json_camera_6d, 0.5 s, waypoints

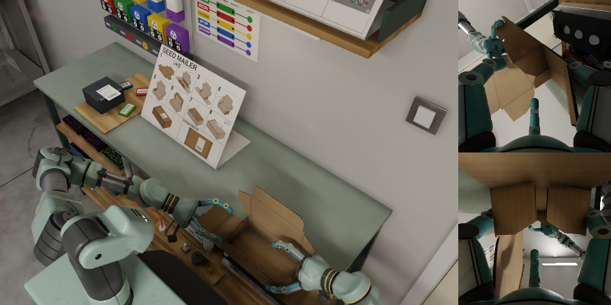R 148 300 1157, -67 -13 73, -74 4 -67, 120, tips 0 -66 146, 68 46 144, -48 28 147. L -28 228 1246, 89 45 4, -32 57 76, 103, tips 0 60 147, 51 -30 147, -51 -30 147. Base. Camera 1106, 0 -69 -72
{"right": {"position": [0.148, 0.300, 1.157], "rotation": [-0.059, 0.990, 0.127, -0.743, 0.042, -0.668], "gripper": 0.120, "thumb": [0.000, -0.066, 0.146], "index": [0.068, 0.046, 0.144], "middle": [-0.048, 0.028, 0.147]}, "left": {"position": [-0.028, 0.228, 1.246], "rotation": [-0.321, 0.685, -0.654, -0.322, 0.571, 0.755], "gripper": 0.103, "thumb": [0.000, 0.060, 0.147], "index": [0.051, -0.030, 0.147], "middle": [-0.051, -0.030, 0.147]}, "base": [0.000, 0.000, 0.000]}

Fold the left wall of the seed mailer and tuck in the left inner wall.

{"right": {"position": [0.148, 0.303, 1.159], "rotation": [-0.054, 0.990, 0.127, -0.745, 0.044, -0.666], "gripper": 0.074, "thumb": [0.000, -0.047, 0.147], "index": [0.052, 0.022, 0.150], "middle": [-0.032, 0.018, 0.146]}, "left": {"position": [-0.022, 0.208, 1.219], "rotation": [-0.394, 0.663, -0.636, -0.314, 0.554, 0.771], "gripper": 0.105, "thumb": [0.000, 0.060, 0.147], "index": [0.052, -0.030, 0.147], "middle": [-0.052, -0.030, 0.147]}, "base": [0.000, 0.000, 0.001]}
